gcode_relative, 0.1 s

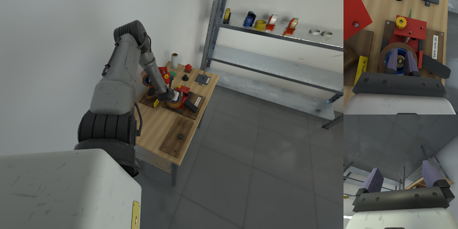R 596 -165 423, 7 10 -99, -98 -16 -8, 94. L 230 730 101, 37 65 -66, 87 -50 0, 19. Base. Head 86 54. Camera 165 73 788, 4 58 -81, 100 -7 0

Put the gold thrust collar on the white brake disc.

T2 G91 G1 X0.0 Y0.0 Z0.0 A0.0 B0.0 C0.0 S29.7
